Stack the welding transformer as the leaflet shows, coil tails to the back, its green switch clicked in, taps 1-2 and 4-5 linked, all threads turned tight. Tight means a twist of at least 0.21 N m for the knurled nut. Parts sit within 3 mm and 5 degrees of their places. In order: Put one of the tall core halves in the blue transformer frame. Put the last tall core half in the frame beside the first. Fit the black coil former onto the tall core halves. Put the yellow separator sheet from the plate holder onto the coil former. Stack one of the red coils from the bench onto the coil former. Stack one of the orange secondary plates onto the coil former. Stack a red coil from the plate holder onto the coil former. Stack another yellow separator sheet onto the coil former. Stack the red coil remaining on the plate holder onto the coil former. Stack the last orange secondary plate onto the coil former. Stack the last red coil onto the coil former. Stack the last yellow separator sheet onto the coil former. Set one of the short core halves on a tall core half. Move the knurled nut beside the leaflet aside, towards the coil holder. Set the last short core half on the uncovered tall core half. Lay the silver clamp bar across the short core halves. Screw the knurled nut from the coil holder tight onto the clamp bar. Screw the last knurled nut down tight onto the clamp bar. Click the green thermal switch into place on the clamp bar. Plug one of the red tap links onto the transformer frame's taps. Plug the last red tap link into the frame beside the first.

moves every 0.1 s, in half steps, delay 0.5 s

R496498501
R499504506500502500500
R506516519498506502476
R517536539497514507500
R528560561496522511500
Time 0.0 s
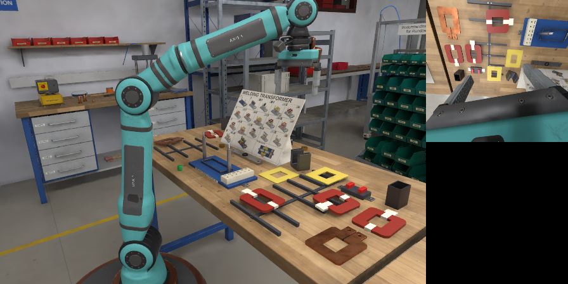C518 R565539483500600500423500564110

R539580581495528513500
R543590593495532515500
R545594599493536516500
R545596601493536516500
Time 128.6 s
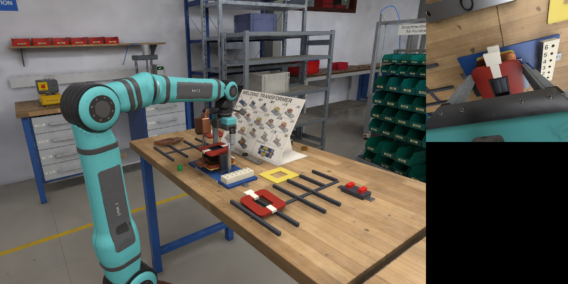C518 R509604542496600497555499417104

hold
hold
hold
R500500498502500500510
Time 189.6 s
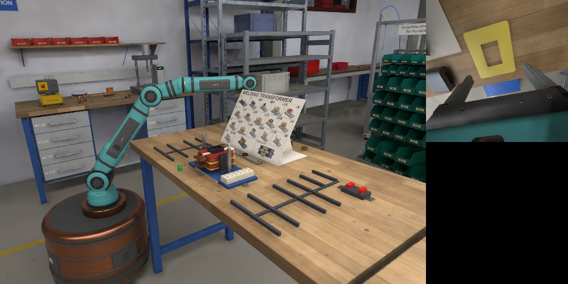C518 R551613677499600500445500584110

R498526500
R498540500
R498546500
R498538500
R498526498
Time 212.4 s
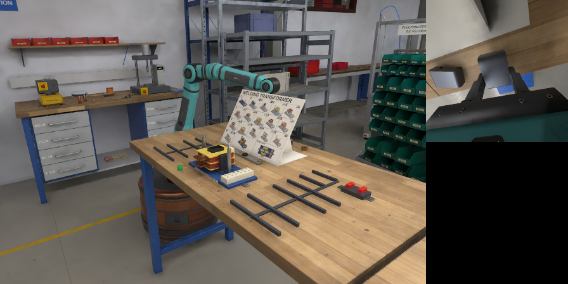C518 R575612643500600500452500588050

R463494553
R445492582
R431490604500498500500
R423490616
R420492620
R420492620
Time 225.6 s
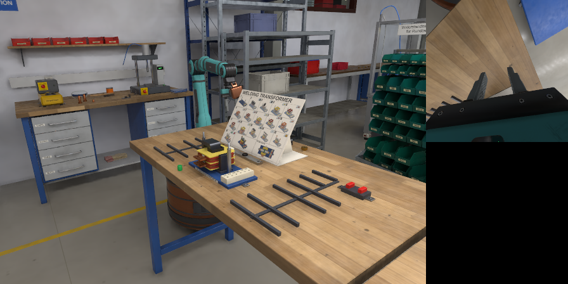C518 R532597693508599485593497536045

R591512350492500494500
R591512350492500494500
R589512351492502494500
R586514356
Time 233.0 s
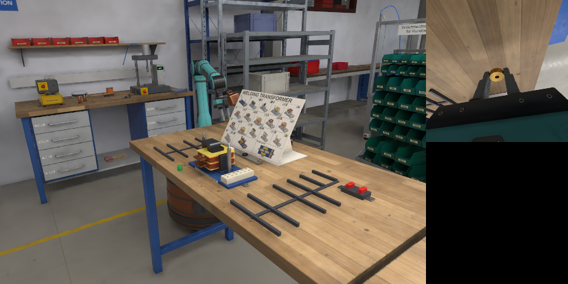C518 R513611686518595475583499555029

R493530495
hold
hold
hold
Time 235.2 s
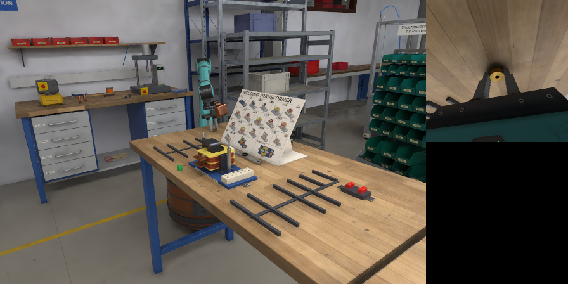C518 R499623677517595474583500555029

hold
R498488500
R498468500
R508444506499488504500
R526424515497464513500
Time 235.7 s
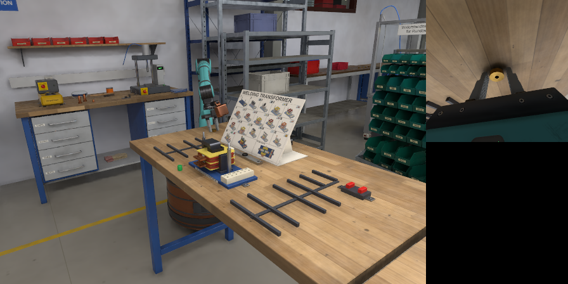C518 R499623677517595474583500555039

R545426525497436521527
R560446532498412527500
R568468536498400529500
R572480537500394529500
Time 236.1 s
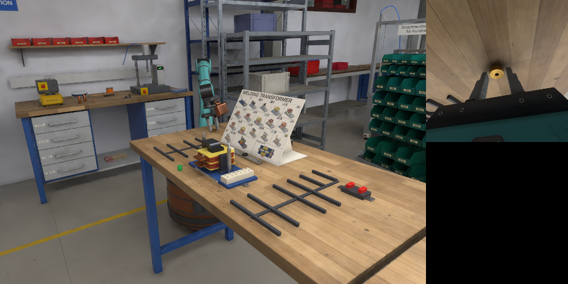C518 R499619677517595475583500556039

R572484539500392527500
R574486539502390526500
R574486539503390524500
R574486537505390521500
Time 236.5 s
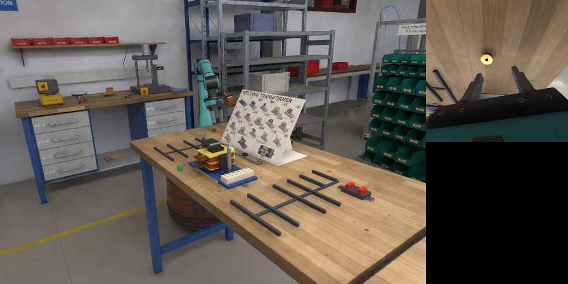C518 R508609681513597479550512586066

R573486535508390519500
R575486532510390516500
R578486519509388514500
R585488503509388512500
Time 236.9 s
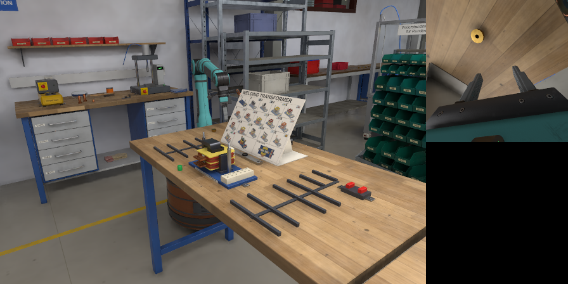C518 R521607687508599486486515598066

R592492471508392510500
R599496437508398506500
R599498402505408503500
R594500380504422501500
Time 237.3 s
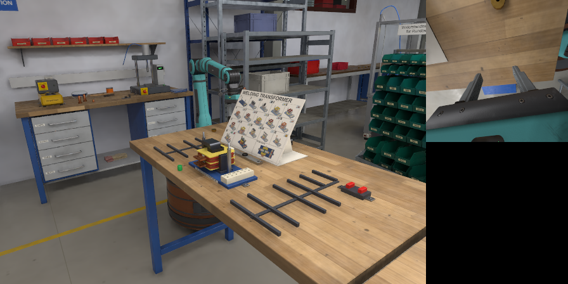C518 R533604692503600494429506570066

R587502368502436500500
R584504364500448500500
R578504366498462500500
R575504370498474500500
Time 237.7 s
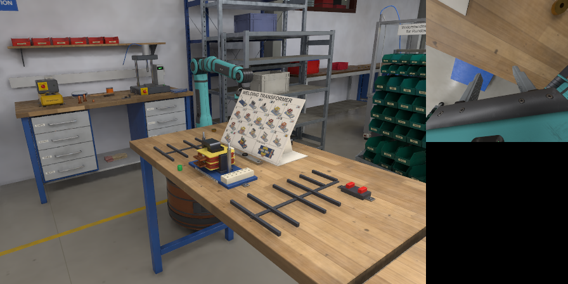C518 R550603684500600499401500515066

R570504374
R567506376
R565506377
R567506376498500498500
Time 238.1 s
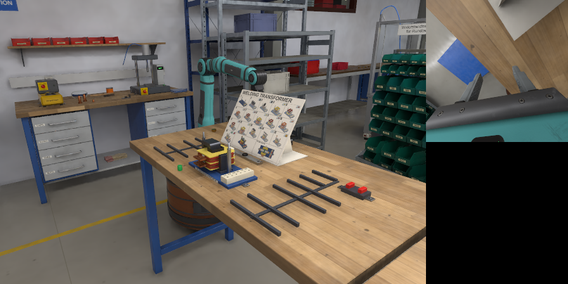C518 R564604661500600501402500481066

R565506377
R563508379
R553512398
R539522428
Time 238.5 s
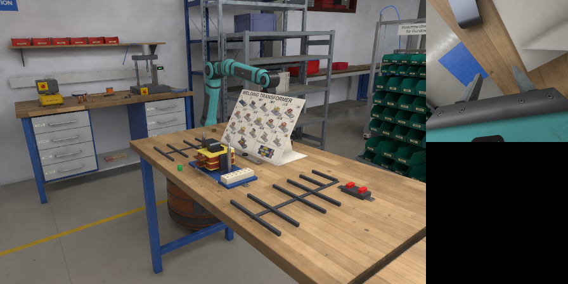C518 R576605639499600501403499476066

R522522460
R509512484
hold
hold
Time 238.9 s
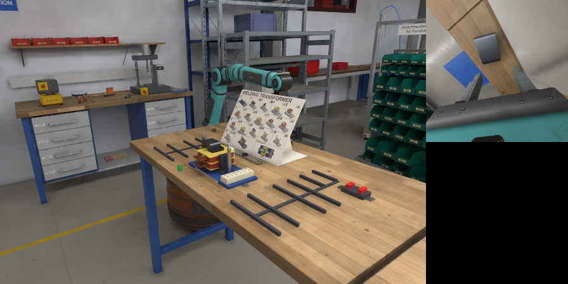C518 R587607619500600500403500475066

R500498502
hold
R500500502
R501514504
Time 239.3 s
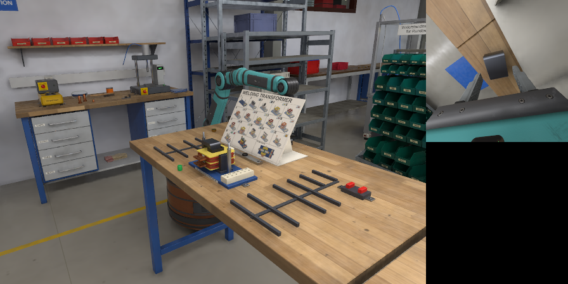C518 R590610613500600500403500476066

R499530504
R499546504
R499550504
R501544504
R501530504
hold
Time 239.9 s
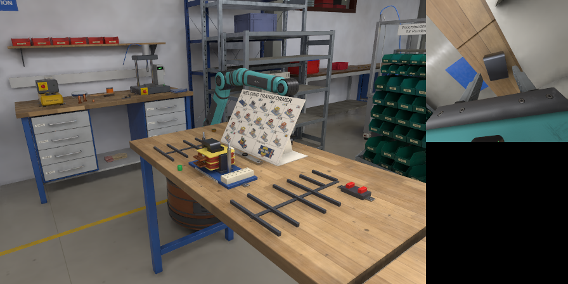C518 R590612613500600500403500476066

R498504502
hold
R500498502500498500460
R500496502500498500460
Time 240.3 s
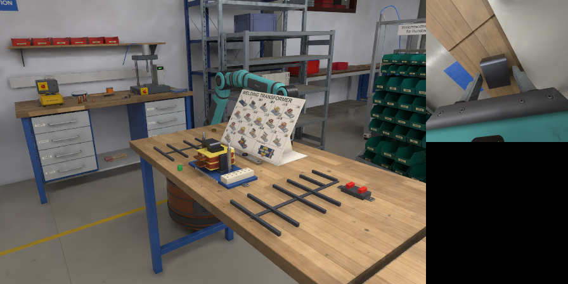C518 R590621613500600500403500476066

R500496502500500500460
R500496502500500500490
R500494502500500500490
R500478502500500500490
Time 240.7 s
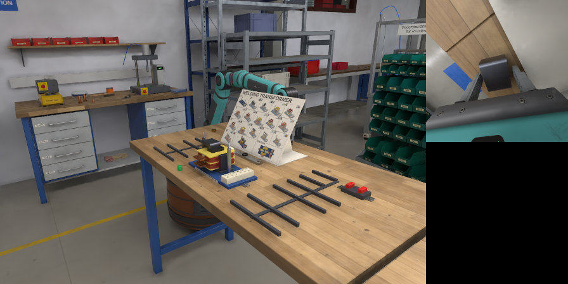C518 R590621613500600500403500475054

R500460502
R499444504
R499442504
R499456504
R500474502
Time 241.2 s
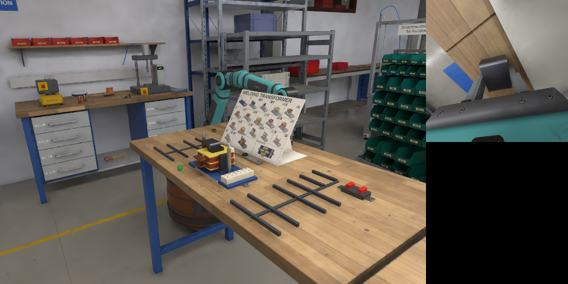C518 R590621613500600500403500475050

hold
hold
hold
R499492504
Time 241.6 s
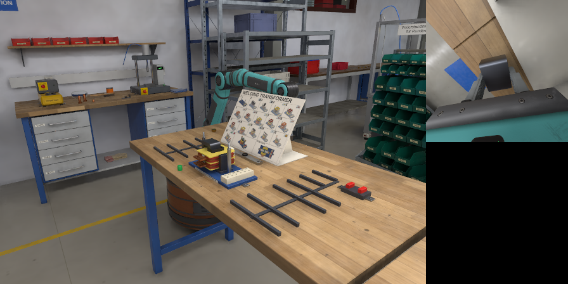C518 R590613613500600500403500475050

hold
hold
R499492504
hold
hold
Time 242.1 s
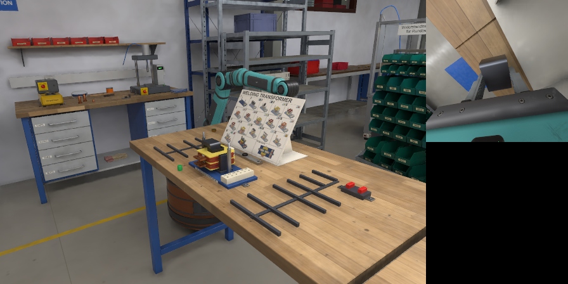C518 R590613613500600500403500475050

R491492516
R481492533
R463490564500502500500
R448488588
R433486611500504500500
R423486624500504500500
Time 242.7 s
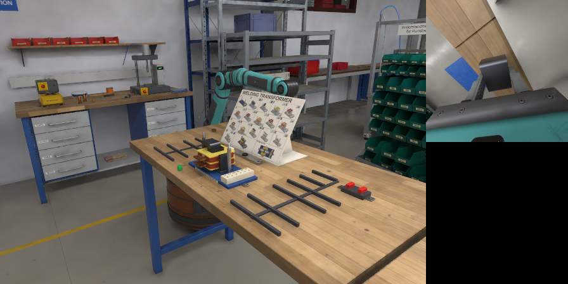C518 R590612614500600500403500475050

R419486633500504500500
R418488635500504500500
R418488635502504500500
R418488635502504500500
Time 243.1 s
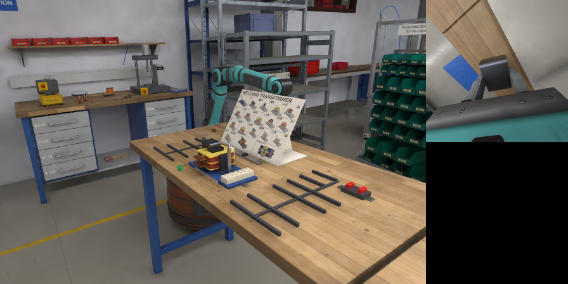C518 R582612626500600500403500476050

R417486633502504502500
R417486633500508502500
R418488629500524502500
R420488620500544500500
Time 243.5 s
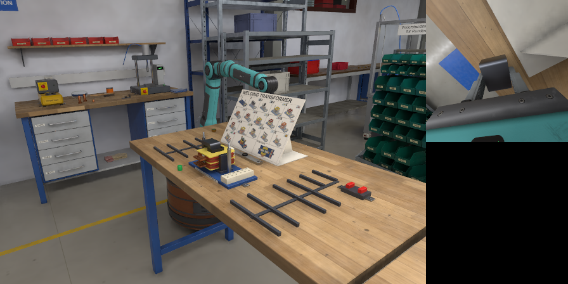C518 R568611649500600499402500479050

R432488597500568500500
R443488574502584500500
R453490554502592500500
R457492547502596500500
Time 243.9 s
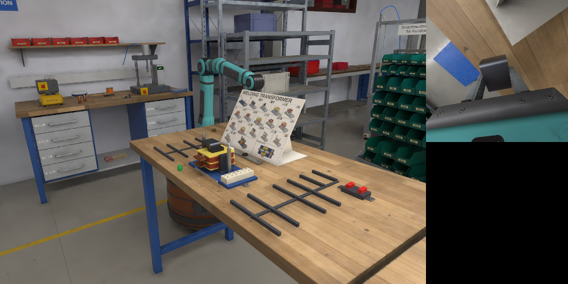C518 R554610671500600500401500484050

R459490544500596500500
R459490544500596500500
R459490544500596500500
R459490544500594500500
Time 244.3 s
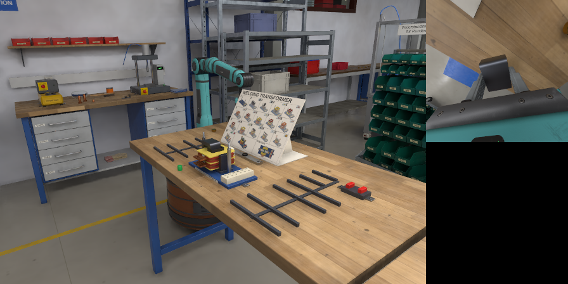C518 R543609685500600500404500528050

R460490542500590500500
R462490539500584500500
R470492531500568500500
R479492523500550500500
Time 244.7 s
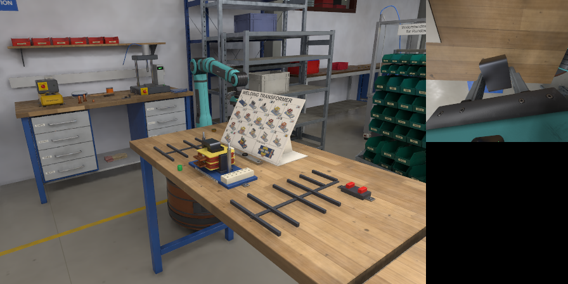C518 R536608692500600500435500576050

R489494513500528500500
hold
hold
hold
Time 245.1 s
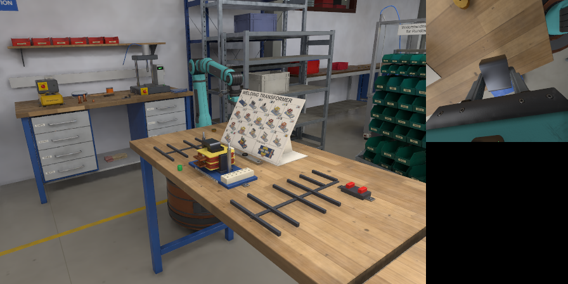C518 R530607699500600500480500598050

hold
hold
hold
R498496500
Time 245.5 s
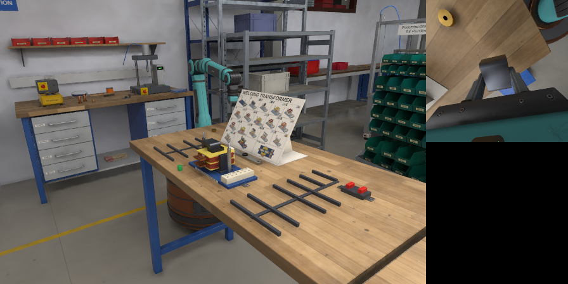C518 R529607700500600500492500600050

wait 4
B499496500
B497490500
R498496500 B495482500
B492474500
R498496498500502500500 B490467501
B488460501
B487454500
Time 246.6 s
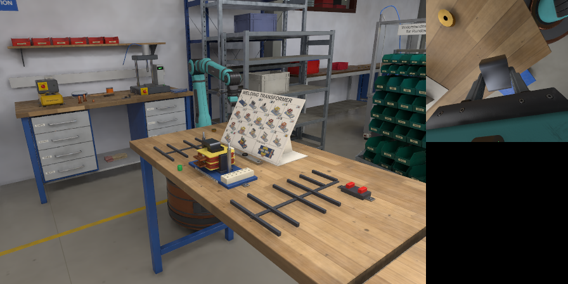C518 R528608699500600500492500600050

B485449500
B483444501
R498494502 B482439501
B481435500
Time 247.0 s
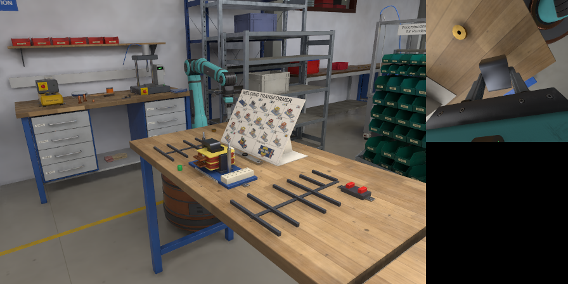C518 R518608693500600500492500600050

B480432500
B479430501
B479429501
B479429500
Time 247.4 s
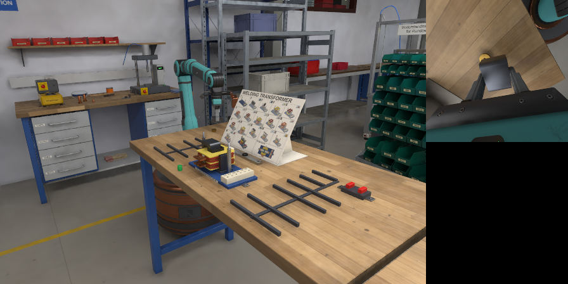C518 R498608681500600500492500600050

B480430500
B480431501
B480433501
B481436501
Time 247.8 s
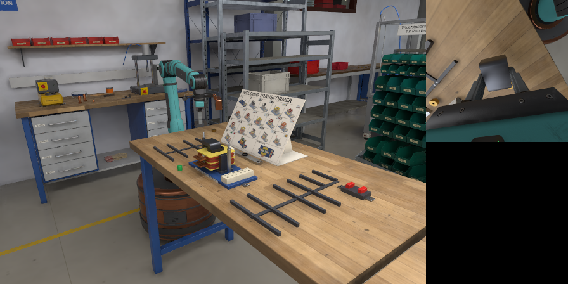C518 R473608665500600500492500600050

B482440500
B484444500
B485450500
B487456501
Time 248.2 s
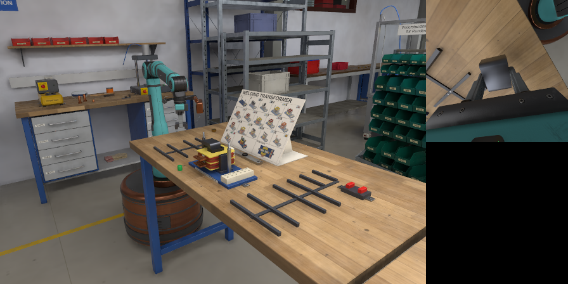C518 R447608649500600500492500600050

B489462501
B491468500
B493476500
B495483500
